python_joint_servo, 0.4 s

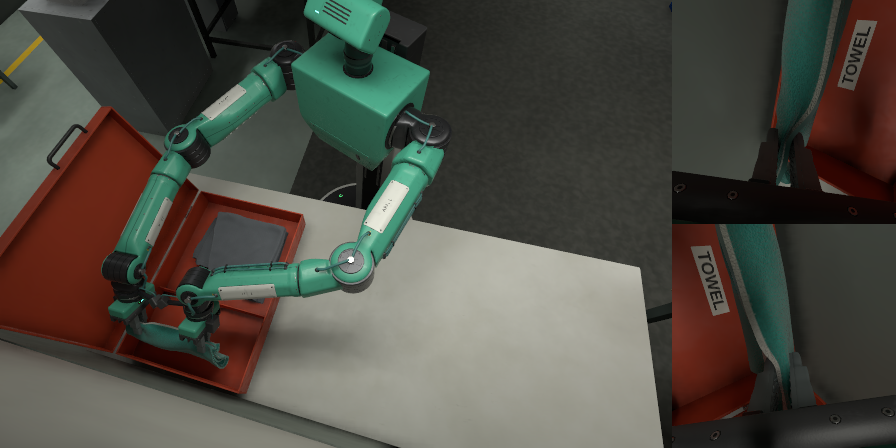R joints 86 8 -86 36 -98 56 -86, 913 -88 997, 49 22 -84, 77 35 54, 11. L joints 87 11 -92 60 56 -78 -13, 834 84 996, 50 22 -84, -77 -34 -55, 12. Torso joints 657. Base. Camera 682 464 1944, -33 -31 -89, -63 78 -4
right.servo_j([1.494, 0.147, -1.496, 0.634, -1.713, 0.971, -1.494])
right.gripper.move(0.011)
left.servo_j([1.521, 0.186, -1.602, 1.040, 0.982, -1.355, -0.221])
left.gripper.move(0.012)
torso.move(0.657)
base.move(0.000, 0.000, 0.000)

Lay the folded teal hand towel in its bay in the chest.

right.servo_j([1.466, 0.092, -1.486, 0.524, -1.705, 0.922, -1.558])
right.gripper.move(0.006)
left.servo_j([1.493, 0.174, -1.612, 0.997, 0.953, -1.311, -0.227])
left.gripper.move(0.007)
